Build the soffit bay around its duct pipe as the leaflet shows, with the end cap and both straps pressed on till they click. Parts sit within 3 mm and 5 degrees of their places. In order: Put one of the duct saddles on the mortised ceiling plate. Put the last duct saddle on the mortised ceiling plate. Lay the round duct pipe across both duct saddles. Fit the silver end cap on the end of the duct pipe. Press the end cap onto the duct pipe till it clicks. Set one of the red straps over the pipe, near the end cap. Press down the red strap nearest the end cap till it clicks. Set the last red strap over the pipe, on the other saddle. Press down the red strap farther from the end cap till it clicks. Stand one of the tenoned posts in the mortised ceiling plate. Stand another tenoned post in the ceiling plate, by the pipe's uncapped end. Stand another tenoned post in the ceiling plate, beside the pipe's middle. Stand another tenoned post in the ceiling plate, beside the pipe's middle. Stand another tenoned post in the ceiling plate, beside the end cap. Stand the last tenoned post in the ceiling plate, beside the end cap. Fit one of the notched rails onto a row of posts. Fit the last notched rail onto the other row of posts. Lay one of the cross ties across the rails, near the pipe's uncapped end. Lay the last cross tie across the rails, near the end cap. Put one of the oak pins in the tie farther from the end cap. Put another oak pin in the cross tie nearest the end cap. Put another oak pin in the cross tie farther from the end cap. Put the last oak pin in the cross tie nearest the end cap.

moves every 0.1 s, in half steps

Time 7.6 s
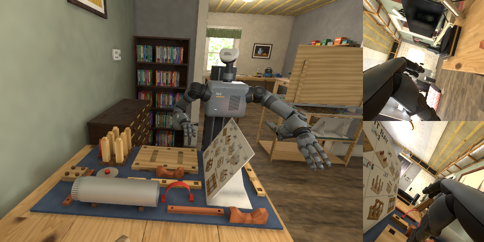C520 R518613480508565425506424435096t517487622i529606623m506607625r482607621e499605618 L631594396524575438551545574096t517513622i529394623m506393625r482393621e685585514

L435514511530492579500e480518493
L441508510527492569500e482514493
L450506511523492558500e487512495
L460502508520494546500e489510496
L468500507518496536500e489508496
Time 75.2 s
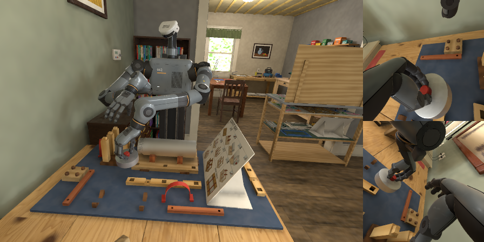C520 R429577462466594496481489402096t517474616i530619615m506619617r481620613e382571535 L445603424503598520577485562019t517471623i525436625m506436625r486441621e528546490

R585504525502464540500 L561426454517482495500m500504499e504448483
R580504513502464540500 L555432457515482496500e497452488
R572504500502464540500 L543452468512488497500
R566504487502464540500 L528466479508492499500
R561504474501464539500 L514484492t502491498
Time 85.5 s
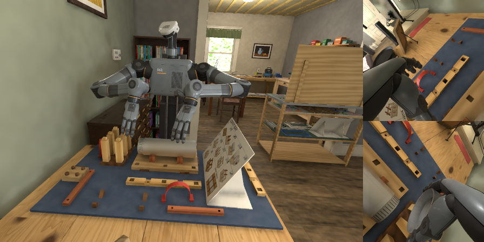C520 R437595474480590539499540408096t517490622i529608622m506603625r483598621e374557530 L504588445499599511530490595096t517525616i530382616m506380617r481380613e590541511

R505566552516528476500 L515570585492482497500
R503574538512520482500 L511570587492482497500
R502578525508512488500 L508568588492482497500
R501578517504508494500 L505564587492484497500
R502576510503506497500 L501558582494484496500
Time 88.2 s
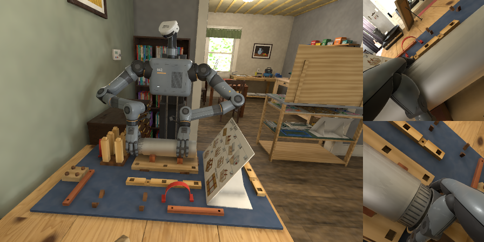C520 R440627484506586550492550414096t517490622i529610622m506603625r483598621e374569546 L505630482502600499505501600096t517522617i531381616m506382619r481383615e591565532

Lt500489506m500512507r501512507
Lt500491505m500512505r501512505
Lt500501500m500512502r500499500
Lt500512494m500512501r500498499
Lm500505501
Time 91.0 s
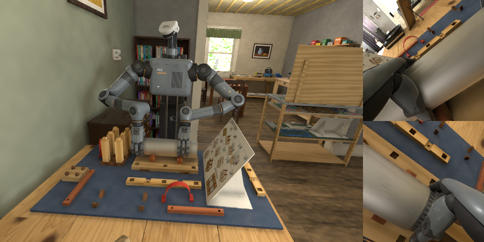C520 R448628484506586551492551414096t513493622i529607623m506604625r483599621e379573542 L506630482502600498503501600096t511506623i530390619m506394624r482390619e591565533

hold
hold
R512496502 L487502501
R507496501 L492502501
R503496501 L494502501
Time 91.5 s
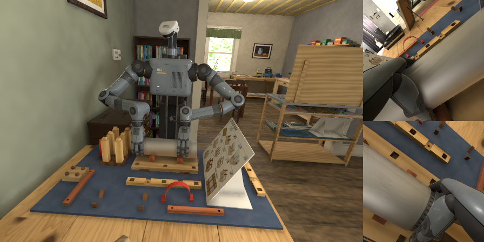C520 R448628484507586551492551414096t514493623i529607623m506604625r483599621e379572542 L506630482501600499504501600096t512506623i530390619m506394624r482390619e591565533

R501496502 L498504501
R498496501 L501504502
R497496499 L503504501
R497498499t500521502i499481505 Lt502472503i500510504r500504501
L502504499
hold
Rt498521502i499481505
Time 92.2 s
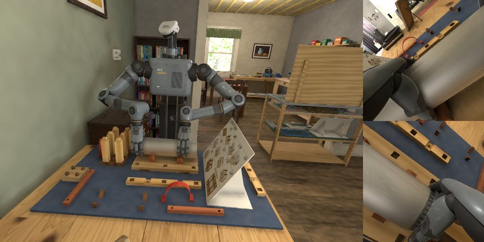C520 R447627484507586551494551414096t515493623i529607623m506604625r483598621e378572543 L506630482501600499505501600096t514506623i530389618m506394624r482391619e592565533

R496498500 Lt500472502i500512504r500502501
R489498500 L500504500
R480498500 L498504501
R473500498t497521501i499481505 Lt499474502i500512504r501504501
R468500501 Li500512504
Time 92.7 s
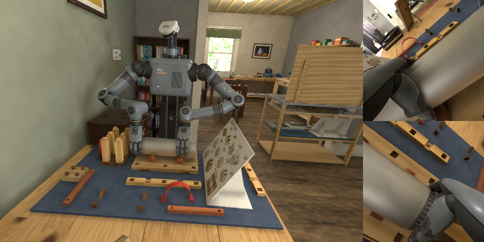C520 R446627484507586551495551414096t515493623i529607623m506604625r483598621e377571544 L505630482501600499506501600096t514505623i530389618m506394624r482390619e591565532

R466500502 Lt497474502i500512504m501512501r501504501
R467500499t502521502i499481505 L513504499t503473503i500511504r500502501
hold
hold
hold
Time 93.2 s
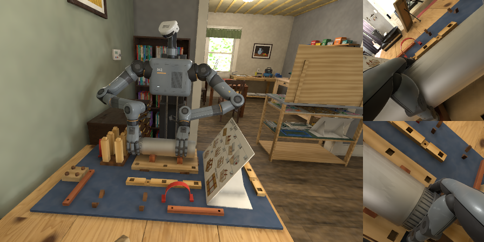C520 R442627484507586550495551414094t518494623i529605624m506604625r483598621e375570545 L504630482502600499507501600096t516506624i530389618m506394624r482390619e591565532

R492500501501498506500t498520501i499483504m500486500 Lt500472502i500511504r500503501
R496500500500494511500
R504500498499496509500
R515500500t496520501i499482504
R520500500
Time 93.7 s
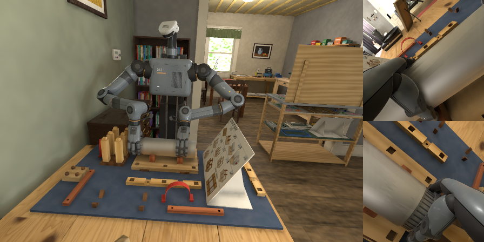C520 R443627483501586551495551414094t517494623i529606623m506604625r483598621e377570543 L505630482502600499506501600096t516505624i530389618m506394624r482390619e591565532

R522500501
R520500502
R520498502 L496504500
R520498502 L491504499
R520498502t502520501i499482504m500485500 L489504500
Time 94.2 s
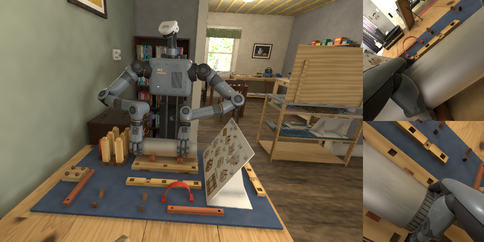C520 R445627483501586550493550414094t513494623i529606624m506604625r483598621e379572541 L506630482502600499504501600096t513505623i530389618m506394624r482390619e591565533

R520498502 L487504501
R523498503t505520502i499483504 L483504501
R523498503i499482504m500485500 L483504501
R520500502 L483504501
hold
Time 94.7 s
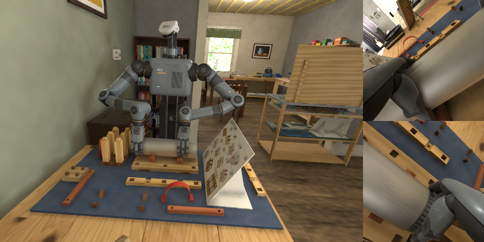C520 R447627483501586550493550414094t511494622i529605624m506604624r483598621e380572541 L505630482502600499503501600096t511505623i530389619m506394624r482390619e591566533

hold
R512498503 L486502502
R509498505 L490504502e498498490
R504498505 L494504502
R502500504 L498504501
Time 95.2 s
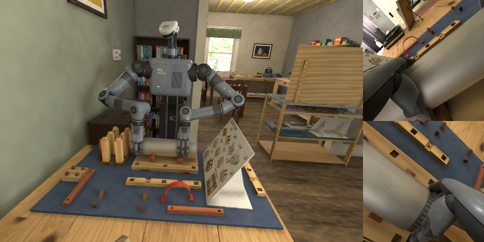C520 R446627483501587550494550414094t513493623i529605624m506604624r483598621e379572541 L506630482501600499504501600096t512505623i530389618m506394624r482390619e591565532

R499500503 L501504502
R497500503t502521501i499482504 L504504500
hold
Rt499521501i499482504 L503504501t502473503i500511504
hold
Lt500472503i500511504
R497500503
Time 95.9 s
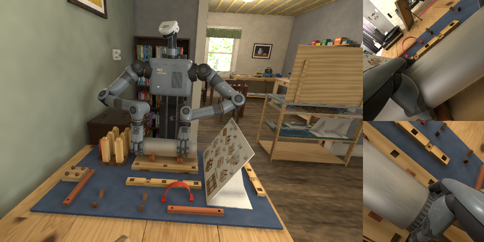C520 R446627483501587550495550414094t514494623i529605624m506604624r483598621e379572541 L506630482502600499505501600096t513506623i530389618m506394624r482390619e592564532

R491500504t498520501i499482504 L500504500
R482500503i500482504 L498504501t500472503i500511504
R475502502t497520501i500482504m501486500 Li500511504
R468502503i500482504m501486500 Lt499472502i500511504
R464502502t495520501i500482504m501486500 Lt498472502i500511504
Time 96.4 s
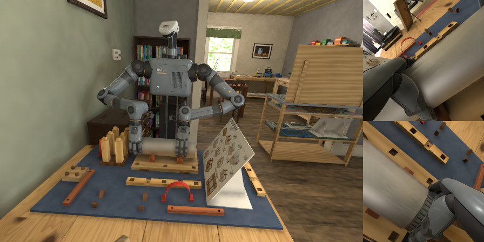C520 R443626483502586550496550414094t516493623i529605624m506603624r483598621e377571543 L504630482501600500506500600096t514505624i530388618m506394624r482390619e591565532

R464502502t501521501i499482504 Li500512504m501512501r501503501
Lt503473502i500511504
hold
hold
hold
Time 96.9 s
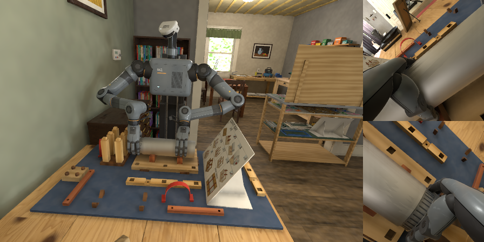C520 R442626483501587550497550413094t520493623i529605624m506603624r483598621e375570544 L504630482502600500507500600096t517504624i530388618m506394624r482390619e591565531

R489504500501496497500 Lt499474502i500512504
R495504498500490496500
R506504499500492496500
R518502501 L513504499500496500500
R523500503
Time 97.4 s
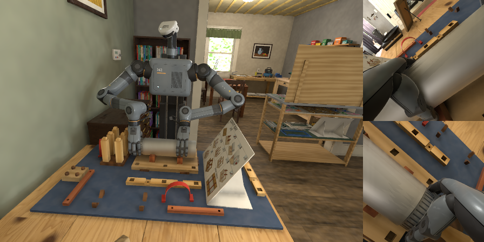C520 R443627483502587550501550413094t521493623i529605624m506603624r483598621e376570544 L505630482502600499506501600096t516505624i530389618m506394624r482390619e591565532

R525500502e507502486
R523500503 L500504500
R521500504 L494504501t501473502i500511504
R521500504 L491504499
R523500503t501520501i499483504 L487504501
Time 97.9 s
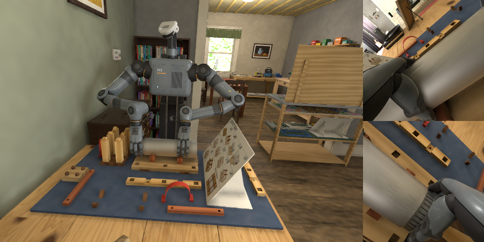C520 R445627483502587550499550413094t516494623i529605624m506603624r483598621e377571542 L506630482502600499504501600096t513505623i530389618m506394624r482390619e592565532

R525500502 L485504500
R525500502t502520501i499482504 L481504502t505473503i500510504
R525500502 L481504502
R525500502 L481504502
L481504502
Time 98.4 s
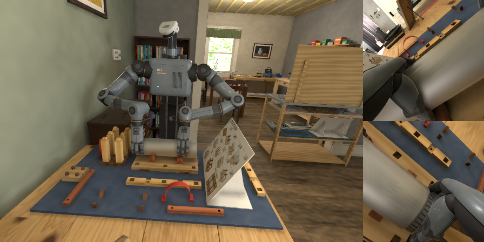C520 R447627482502587549499550413094t512494622i529605624m506604624r483598621e378571541 L505630482502600499503501600096t510506623i530389619m506394624r482390619e591566532

hold
R519500503 L486504502
R512500503 L492504501
R508500503 L496504500
R506500504 L498504501
R503500503 L503504501
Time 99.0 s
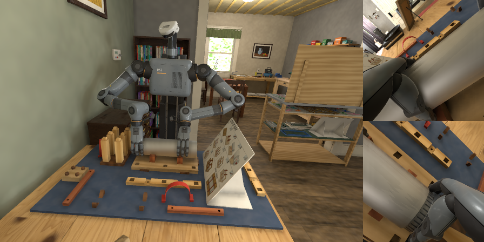C520 R446627483502587550501550413094t514493623i529605624m506604624r483598621e378571542 L506630482501600499504501600096t512505623i530389618m506394624r482390619e592565532

R501500502502496499500t502521501i499482504 L504504500
Lt503472503i500511504
R502500504t500521501i499482504
Lt501472503i500511504
hold
R499500503 Lt500472502i500511504
R493500503t499521501i499482504 L500504500
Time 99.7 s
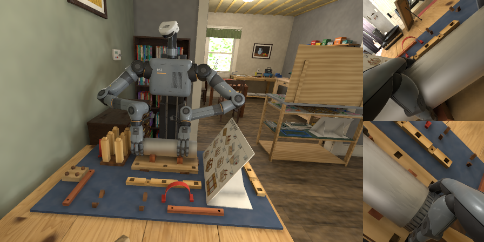C520 R446627483502587550502550413094t515493623i529605624m506603624r483598621e377571542 L506630482502600499505500600096t513506623i530388618m506394624r482390619e592565532

R486500504 L498504501i500511504
R477500503 Lt500474502i500512504
R470502502t497521501i499482504 Lt499474502i500512504
R466502502t495521501i500482504 Li500512504
R466502502i500482504m501487500 Li500512504
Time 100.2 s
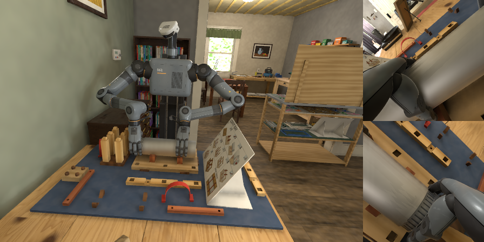C520 R443627483502587550503550413094t518493623i529605624m506603624r483598621e375569543 L504630482501600500506500600096t514505623i530388618m506394624r482390619e591566532

R472502501t500521501i499482504 L513506499t504473503i500511504
hold
hold
hold
R490502502501498502500
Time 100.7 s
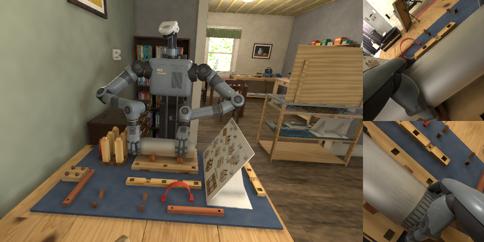C520 R442627483502587550504550413094t521493623i529605624m506603624r483598621e374569544 L504629482501600500507500600096t517505624i530388618m506393624r482391619e591565532

R498502505500496500500 Lt499473502i500512504
R506502504
R515502504
R519500505
R521500504
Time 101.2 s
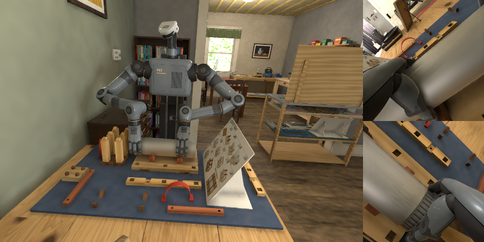C520 R444627483501587550504550413094t520493623i529605624m506603624r483598621e376570543 L505630482502600499506501600096t515505624i530389618m506394624r482390619e591565532

R521502504
R519502505t499521501 L498504501
R521500504 L494504501
R524500505t501521501 L489504500
R526500504t499521501 L485504500t505473503i500510504
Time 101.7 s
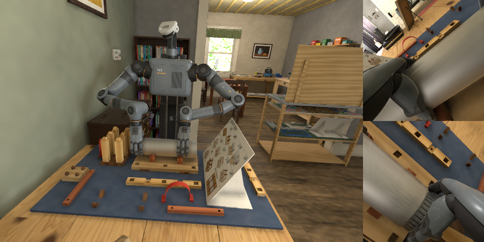C520 R445627483501587550502550413094t517493623i529605624m506603624r483598621e377571542 L506630482502600499504501600096t512505623i530389618m506394624r482390619e592565532

R527500506 L483504501
R527498506 L481504502
R527498506 L481504502
L481504502
hold
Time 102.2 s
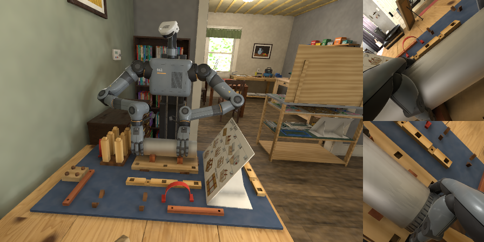C520 R446627483501587549501549413094t513493623i529605624m506604624r483598621e378571541 L505630482502600499503501600096t510506623i530389619m506394624r482390619e591566532

R519498505 L487504501
R513498505 L492504501t507472503i500511504
R509500505 L496504502
R507500506 L501504502e499494494
R502500506 L504504500
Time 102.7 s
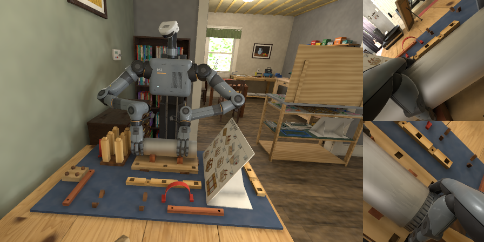C520 R446627483501587549503549413094t515493623i529605624m506603624r483598621e377571542 L505630482501600499505501600096t512505623i530389618m506394624r482390619e592565532

R501500506 L506504499
Rt500521501i499482504 Lt503473503i500511504
hold
hold
R493500505t498521501i499482504 L502506499t501472503i500511504
R485500504 L500506500
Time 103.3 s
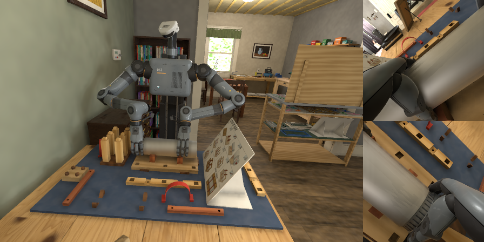C520 R446627483501587550504549413094t517493623i529605624m506603624r483598621e377570542 L506630482501600499506501600096t513506623i530389618m506394624r482390619e592564532

R476502506 L500506500
R469502505t496521501i499482504
R465502504t494521501i499482504 Lt500472502i500511504
R465504504t499521501i499482504 L508506499t499472502i500512504
R471504504 Lt503473502i500511504
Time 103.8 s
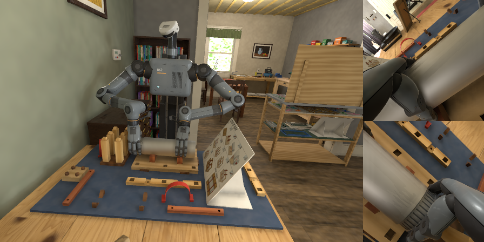C520 R442626483502587549506549413094t520493623i529605624m506603624r483598621e374569545 L504629482501600500507500600096t514504624i530388618m506394624r482390619e591565531

hold
hold
R490504502 L513506499
R496504502 L508506499
R503504501 L506506498
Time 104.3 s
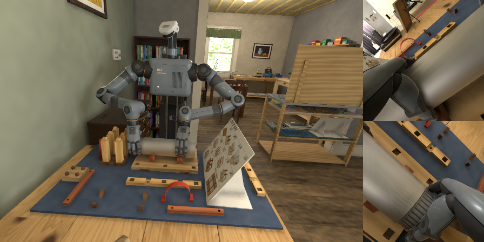C520 R441626483501587549506549413094t521493623i529605624m506603624r483598621e374569545 L504630482502600499507500600096t516504624i530388618m506394624r482391619e591565531

R509502501 L504506498
R515502500 Lt501473502i500512504
R522502499t500521501i499482504
R526500500
R529500501t503521501
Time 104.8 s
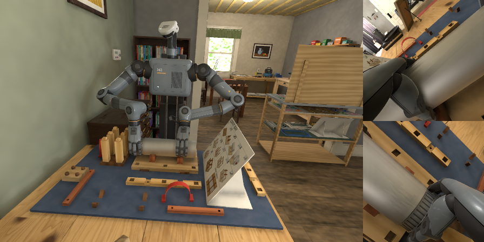C520 R443627483501587550503550413094t517493623i529605624m506603624r483598621e376570543 L505630482502600499505501600096t513505623i530389618m506394624r482390619e591565532

R530500500
R531500502t501521501
R529500501 Lt506473503i500510504
hold
hold
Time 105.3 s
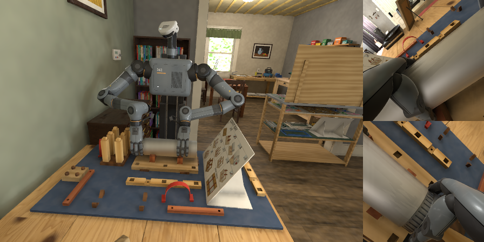C520 R445627482501587549502549413094t513493622i529605624m506603624r483598621e378571542 L505630482501600499504501600096t511505623i530389618m506394624r482390619e591565532

hold
R522500501501496497500
R524500500502498499500
R527500502502500499500
R527500502502500499500
R526500500502500499500
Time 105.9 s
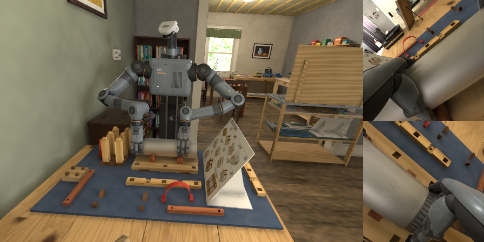C520 R446627482501587549499549413094t511493622i529604624m506604624r483598621e379572541 L506630482501600499504501600096t511505623i530389618m506394624r482390619e592565532

R526500500502500499500
R526500500502500499500
R524500500502500499500
hold
hold
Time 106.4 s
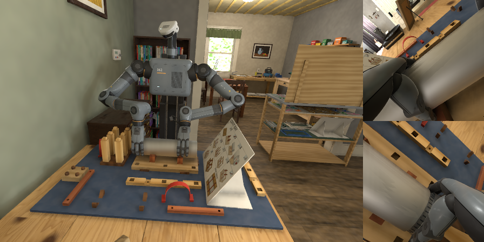C520 R448627482502587549495550413094t512493622i529604624m506604624r483598621e380573540 L506630482501600499504501600096t511505623i530389618m506394624r482390619e592565532

R511500500
R503500501
R494500501
R487500501t503521502i499483504m500486501
R487500501
